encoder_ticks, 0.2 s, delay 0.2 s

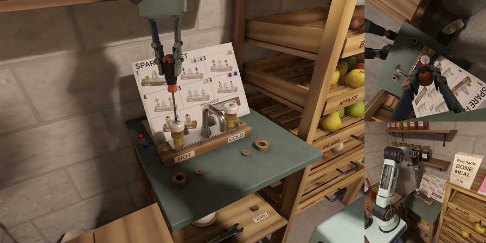R joints -10 26 11 84 -5 70 -113, 532 169 302, 0 1 -100, 70 71 1, 31. Torso joints 403. Base. Camera 24 357 474, 78 -32 -54, -43 -90 -8
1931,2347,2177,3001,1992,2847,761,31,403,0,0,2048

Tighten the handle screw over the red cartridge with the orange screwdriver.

1850,2352,2068,2993,2038,2847,1332,0,403,0,0,2048
